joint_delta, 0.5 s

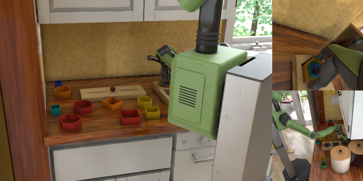R joints 41 39 59 -82 51, 567 -589 51, -1 0 -100, 29 -96 0, 73, tips 16 3 124, 24 90 125, 7 92 125, -10 44 55. Torso joints 750. Base. Camera -360 821 710, 58 -72 -39, -77 -64 2

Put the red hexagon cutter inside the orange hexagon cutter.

R501500500500500511t500494500i500506500m500504500r500497506 B500500500
